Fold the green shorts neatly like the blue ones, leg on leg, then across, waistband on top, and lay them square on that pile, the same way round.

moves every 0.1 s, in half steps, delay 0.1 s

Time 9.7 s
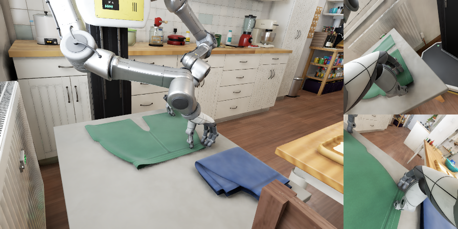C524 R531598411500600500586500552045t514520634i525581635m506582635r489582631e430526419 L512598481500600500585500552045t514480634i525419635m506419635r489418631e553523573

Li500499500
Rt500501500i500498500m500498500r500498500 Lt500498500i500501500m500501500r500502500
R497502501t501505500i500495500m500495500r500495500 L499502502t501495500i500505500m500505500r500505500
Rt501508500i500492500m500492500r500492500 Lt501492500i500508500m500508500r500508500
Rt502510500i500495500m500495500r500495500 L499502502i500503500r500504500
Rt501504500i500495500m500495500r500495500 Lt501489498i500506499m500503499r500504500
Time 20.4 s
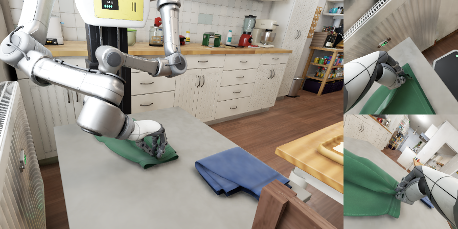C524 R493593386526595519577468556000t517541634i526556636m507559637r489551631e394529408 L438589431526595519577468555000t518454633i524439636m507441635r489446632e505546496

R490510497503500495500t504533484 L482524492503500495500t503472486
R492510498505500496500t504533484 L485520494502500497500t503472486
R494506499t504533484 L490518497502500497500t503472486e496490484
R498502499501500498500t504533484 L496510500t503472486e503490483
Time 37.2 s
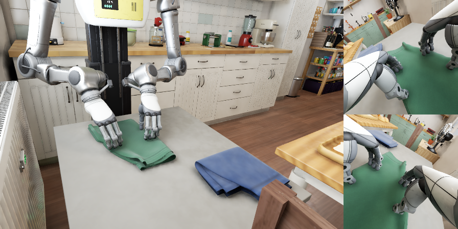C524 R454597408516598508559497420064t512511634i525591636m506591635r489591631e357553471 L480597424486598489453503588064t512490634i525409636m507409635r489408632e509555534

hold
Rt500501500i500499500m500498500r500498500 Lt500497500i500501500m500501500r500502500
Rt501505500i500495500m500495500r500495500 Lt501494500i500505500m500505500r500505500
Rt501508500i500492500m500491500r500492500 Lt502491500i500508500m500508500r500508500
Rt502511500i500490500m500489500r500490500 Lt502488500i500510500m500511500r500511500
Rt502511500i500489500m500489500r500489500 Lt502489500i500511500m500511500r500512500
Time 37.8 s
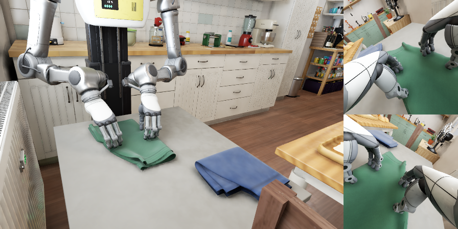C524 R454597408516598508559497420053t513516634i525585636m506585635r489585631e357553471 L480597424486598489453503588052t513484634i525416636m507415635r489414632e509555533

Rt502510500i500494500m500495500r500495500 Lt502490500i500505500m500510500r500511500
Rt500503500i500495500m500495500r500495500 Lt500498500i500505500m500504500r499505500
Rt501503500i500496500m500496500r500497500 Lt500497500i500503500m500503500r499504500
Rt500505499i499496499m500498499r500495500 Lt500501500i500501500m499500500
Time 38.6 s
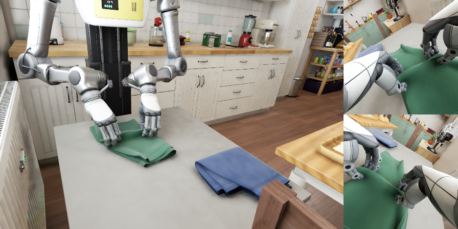C524 R454597408516598508559497420012t517540631i524565633m506571634r489570631e357553471 L480597424486598489453503588020t516466632i524431634m506429634r489428632e509555533

Rt498494503i500502501 Lt499498500i500502500m500503500r500505500
Rt498493503i500502501m500499501r500497500 Lt498504502i500500501m500501501r500505500
Rt498493503i500503502m500500501r500497500 Lt498506503i500499501
Rt498495502 Lt498506502m500500501r500504500
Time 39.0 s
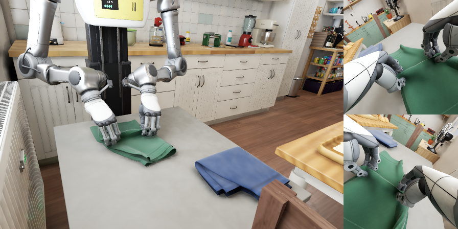C524 R454597408516598508559497420010t517540632i524564634m506568634r489566632e357553471 L480597424487598489453503588007t517458631i524436634m506433634r489433632e509555533

Rr500498500 Lt499505502i501499501r500504500
Rm500499500r500498500 Lt499504501i501499501
Rt499498500 Lt499503501i501499501
Ri501500500 Lm500500501r500503499
Lt499502501
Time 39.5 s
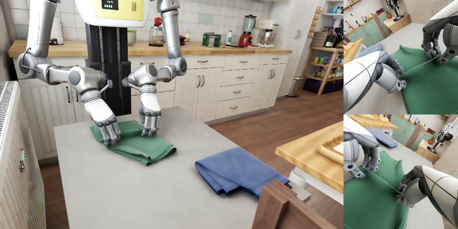C524 R454597408516598508559497420016t516535633i525566635m506568635r489563632e357553471 L480597424487598489453503588014t516465633i525434635m506434635r489436632e509555533

Rt500498501m500500501
Lr500503500
hold
Rr500499500
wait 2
Rt499496500i500505501m500504500r500505500 Lt499505501i500496501m500495501r500496500
Rt498490500i500512501m500511500r500513500 Lt498512501i500488501m500487501r500487500
Rt498486500i500516500m500515500r500517500 Lt497516500i500483500m500483500r500483500
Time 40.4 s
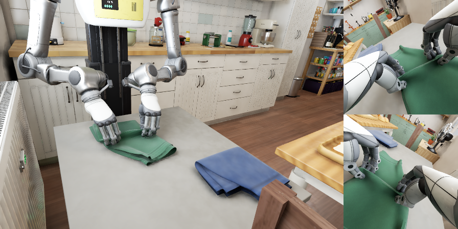C524 R454597408516598508559497420019t516532634i525567635m506568635r489563632e357553471 L480597424487598489453503588016t516466634i525433635m506434635r489437632e509555533

Rt498487500i500513500m500513500 Lt498514500m500485500r500486500
Rt498490500m500510500r500511500 Lt498511499m500488500r500485499
Rt499493500m500506500 Lt499509499m500492500r500488499
Rm500504500 Lr500490499
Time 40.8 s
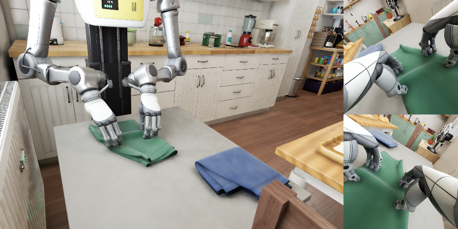C524 R454597408516598508559497420050t513518634i525584636m506584635r489581632e357553471 L480597424486598489453503588048t514480634i525417635m506416635r489419631e509555533

hold
Rt500498499 Lt500500501i500501500m500497500r500498500
Rt500501500i500499500m500502500r500499500 Lt500493500i499503499m500501500r500506501
Rt500507499i499496499m500499500r500496500 Lt501487499i499506499m500503500r500510501
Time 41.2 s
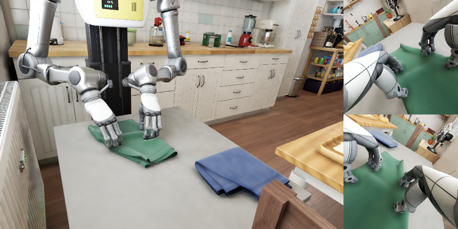C524 R454597408516598508559497420055t513515634i525584636m506588635r489585632e357553471 L480597424486598489453503588054t513485634i525417635m506412635r489410631e509555533

Rt501512499i499494499m500497500 Lt501482498i499508499m500505500
Rt501513499i499494499m500496500 L500500500t501488499r500505500
Rt500508500i500496500m500496500r500497500 Lt500495500i500503500m500504500r500505500
Rt499502500m500497500r500496500 Lt499501500r500506500
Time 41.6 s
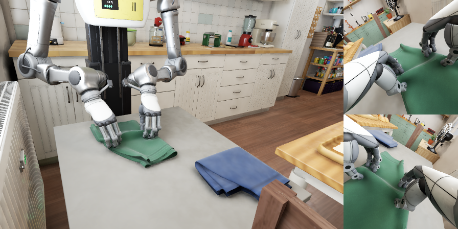C524 R454597408516598508559497420037t515528633i524577635m506585635r489580632e357553471 L480598424486598489453503588032t515469633i524425634m506417635r489420631e509555533

Rt499499500i500498500m500497500r500495500 Lt499502501
Rm500497500r500496500 Lt499503501m500502501r500504500
Rt499498500m500498500 Lt499503501
Rt499498501i501500501 Lr500503500
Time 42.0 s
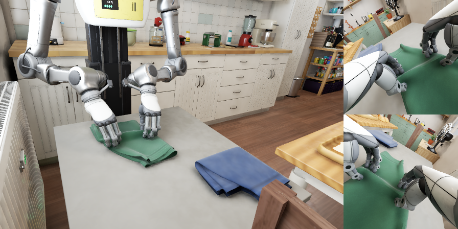C524 R454597408516598508559497420036t515527633i524575635m506582635r489575632e357553471 L480597424486598489453503588034t515472634i524425634m506419635r489425632e509555533

Rr500499500 Li501500501m500501500
hold
Rm500499500r500499500
Rt499494500i500506500m500504500r500506501 L500490500t499502500i500499500m500501500r500499500
Rt497483501i500517501m500513501r500518501 L500480500t499504500i500497500r500497500
R499494502t496477500i500523500m500518500r500525500 L503474495t499504500m500501500r500495500
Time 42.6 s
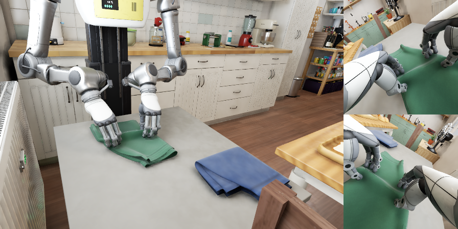C524 R454597408516598508559497420043t514523634i525579636m506584635r489578632e357553471 L480596424486598489453503588035t515474634i525424635m506420635r489426632e509555533

R499490502t497480499i500518499m500516500 L504472489i500498500m500501500
R499486502t498485498m500510499r500511499 L506472482502500501500i500499500
R500486504498500499500t499495499m500503500r500504499 L509472477504500500500
R500486504498502499500t500501500 L511472469507498500500e526486448
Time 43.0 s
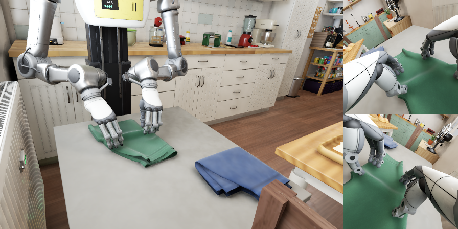C524 R454595408516598507559496420087t510498633i525601635m507602635r489601632e356553471 L481590420486599491453502588039t514477634i525422635m506421635r489421632e510554528

R499486506498502499500m500499500 L514476464509498501500e539480437
R500488507497500498500 L517480459508500502500e529480438
R499488509497500498500 L517482452506498501500e514482441
R498490511497502498500 L517486447507498500500
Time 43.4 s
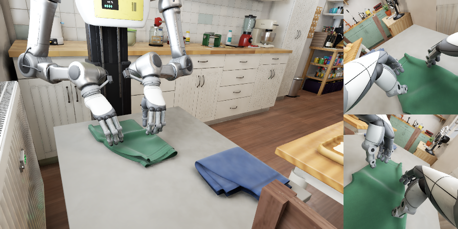C524 R454593409517598505559494419084t510501634i525601635m507601635r489602631e356553473 L484586412485599496452496588039t514477634i525422635m506421635r489421632e515551518

R497494512 L520490447509498501500
R498496511497500498500 L518494446508500502500
R498496511497500498500 L518500446507498500500
R498498511497502498500 L517504447507498500500
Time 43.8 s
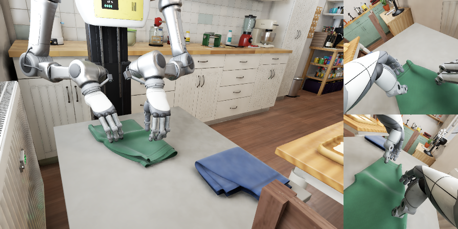C524 R454592411519598503558491419084t510501634i525601635m507601635r489602631e356552477 L489585398485599503451489586039t514477634i525422635m506421635r489421632e515545501

R498500511498502496500 L517506452506498501500
R498504511 L513510459506498501500
R499504509497502498500 L511512462507498500500
R499506509 L509514468505500499500
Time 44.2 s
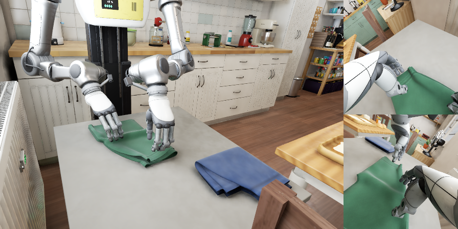C524 R453592413520598501557489418084t510501634i525601635m507601635r489602631e355552480 L491588390484598509450484585039t514477634i525422635m506421635r489421632e514542493

R498506508497500498500 L508518475504500500500
R499506506497500498500 L505518480504498500500e498484471
R499508506 L504518486504498500500e498486476
R500508504498502499500 L502520492
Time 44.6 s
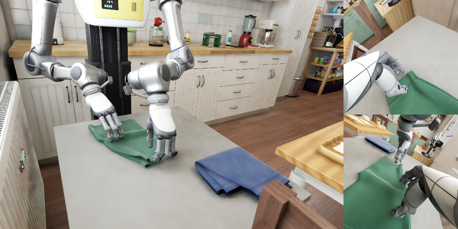C524 R453594414522598499556487418084t510501634i525601635m507601635r489602631e355552483 L492592384484598513449480584039t514477634i525422635m506421635r489421632e512538485

R501506503 L502518497
R500506504 L501516498500500500500
R501506503 L500514500
L499508502
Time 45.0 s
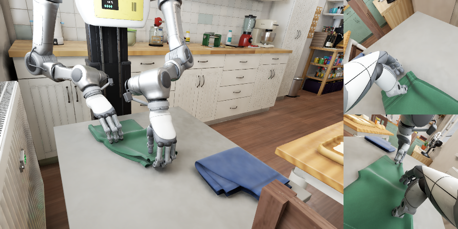C524 R453596414522598498556486418084t511501634i525601635m507601635r489602631e356552485 L493596383484598515449479584039t514477634i525422635m506421635r489421632e510537483

hold
hold
L497498505
L495498509
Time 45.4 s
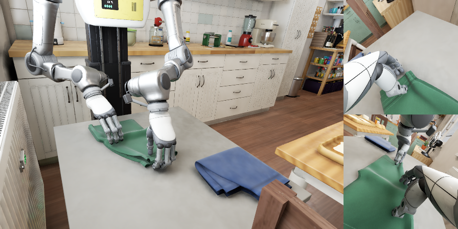C524 R453596414522598498556486418084t511501634i525601635m507601635r489602631e356552485 L492597383484598514449479584039t514477634i525422635m506421635r489421632e510537483

L494498510
Rt500499500 L492498509
L491498511
L490500513
